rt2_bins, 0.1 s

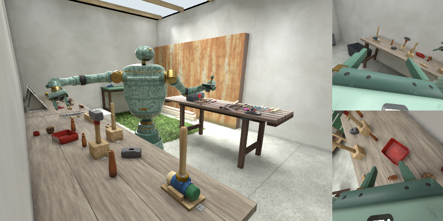R 490 -519 202, 51 47 -72, 36 -88 -31, 60. L 204 528 299, 90 -44 -7, -43 -90 6, 110. Base. Camera 1633 222 452, -97 -2 -23, -2 100 0

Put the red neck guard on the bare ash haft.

0 129 111 119 120 129 116 115 128 128 128 128 128 128 0 128 128 128
